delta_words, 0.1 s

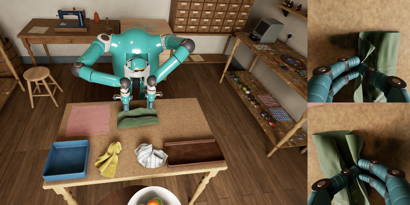R -129 923 882, 0 100 1, -12 -1 99, 0, tips 0 -5 143, 12 7 145, -12 7 145. L 35 922 917, -2 100 0, 13 1 -99, 0, tips 0 5 143, 12 -6 145, -12 -7 145. Base. Camera 1000, 5 69 72, 100 -7 0

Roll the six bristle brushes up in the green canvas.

R right 2 up 3 near 14 tipaway 0 open 1t500507497i500492497m500494498 L right 2 up 4 near 14t500494497i500506497m500507497 B500500500
